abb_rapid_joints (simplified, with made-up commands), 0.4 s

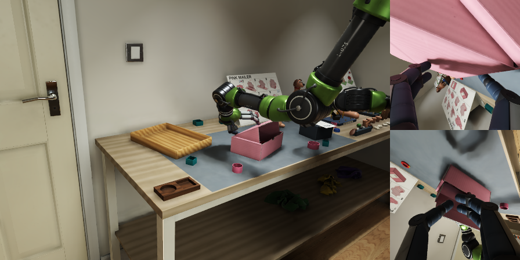R joints -50 -32 124 -72 -68 -59, 396 -83 952, 70 22 -68, -60 70 -39, 4, tips 0 -11 144, 12 9 145, -12 10 146. L joints -1 17 75 27 -75 -129, 574 44 900, -20 -82 -53, 66 28 -69, 90, tips 0 54 146, 12 -53 147, -12 -53 147. Torso joints 698. Base. Camera -146 997 1277, 71 -63 -32, -66 -75 3
T_ROB_R: MoveAbsJ [-49.9,-31.5,124.0,-72.1,-68.4,-58.8], v10, fine, tool0;
T_ROB_R: g_MoveTo 3.7;
T_ROB_R: Set_thumb [0.0,-11.3,143.9];
T_ROB_R: Set_index [11.5,8.8,145.5];
T_ROB_R: Set_middle [-11.5,10.1,145.6];
T_ROB_L: MoveAbsJ [-1.4,17.2,74.9,27.2,-75.4,-129.2], v10, fine, tool0;
T_ROB_L: g_MoveTo 89.6;
T_ROB_L: Set_thumb [0.0,54.0,145.8];
T_ROB_L: Set_index [11.5,-52.7,146.5];
T_ROB_L: Set_middle [-11.5,-52.7,146.9];
Set_torso [697.5];
Set_base [0.0,0.0,0.0];

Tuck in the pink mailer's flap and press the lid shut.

T_ROB_R: MoveAbsJ [-49.5,-19.0,130.7,-47.9,-66.0,-124.1], v300, fine, tool0;
T_ROB_R: g_MoveTo 0.0;
T_ROB_R: Set_thumb [0.0,-6.8,142.6];
T_ROB_R: Set_index [11.5,6.0,144.4];
T_ROB_R: Set_middle [-11.5,6.4,144.4];
T_ROB_L: MoveAbsJ [-1.5,17.2,75.0,27.2,-75.3,-129.2], v10, fine, tool0;
T_ROB_L: g_MoveTo 89.8;
T_ROB_L: Set_thumb [0.0,53.5,145.8];
T_ROB_L: Set_index [11.5,-52.7,146.0];
T_ROB_L: Set_middle [-11.5,-53.1,146.9];
Set_base [-0.1,-0.2,0.0];
